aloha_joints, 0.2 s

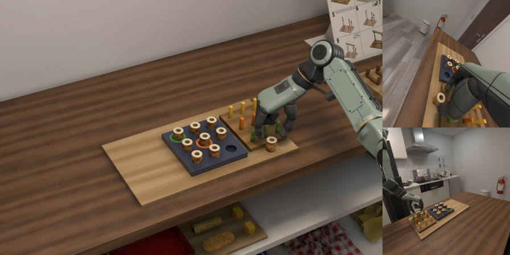R joints 7 2 106 36 -96 -68, 490 78 71, 0 0 -100, 36 93 0, 26, tips 19 25 148, 19 87 150, 8 52 89, -13 49 80. Torso joints 744. Camera -551 975 1174, 66 -41 -63, -50 -87 3
[0.114, 0.028, 1.852, 0.625, -1.667, -1.186, 0.22, 0.019, 0.025, 0.148, 0.019, 0.087, 0.150, 0.008, 0.052, 0.089, -0.013, 0.049, 0.080, 0.744]

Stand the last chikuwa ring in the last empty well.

[0.115, 0.021, 1.821, 0.623, -1.638, -1.208, 0.16, 0.019, 0.030, 0.148, 0.020, 0.082, 0.150, 0.007, 0.053, 0.089, -0.013, 0.049, 0.080, 0.744]
